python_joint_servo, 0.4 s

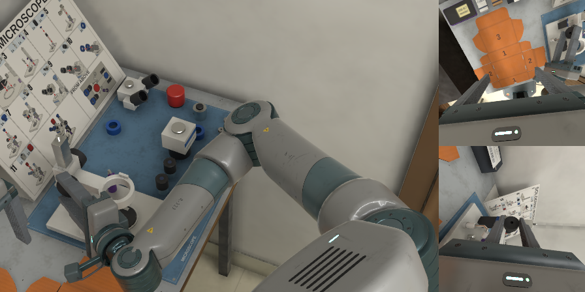R joints 65 34 -94 123 -15 -109 19, 676 -200 963, 93 -32 -19, 12 -24 96, 40. L joints 97 18 -78 94 -82 104 -102, 589 32 1092, 0 0 -100, 0 -100 0, 128. Torso joints 696. Base. Camera 31 258 1969, 35 -54 -77, -84 -55 0
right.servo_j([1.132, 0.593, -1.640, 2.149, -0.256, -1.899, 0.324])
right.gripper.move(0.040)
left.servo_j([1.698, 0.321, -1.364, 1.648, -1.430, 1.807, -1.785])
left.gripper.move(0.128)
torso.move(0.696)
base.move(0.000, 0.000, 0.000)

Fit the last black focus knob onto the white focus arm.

right.servo_j([1.090, 0.425, -1.742, 1.851, -0.469, -1.936, 0.235])
right.gripper.move(0.031)
left.servo_j([1.699, 0.321, -1.363, 1.649, -1.429, 1.808, -1.784])
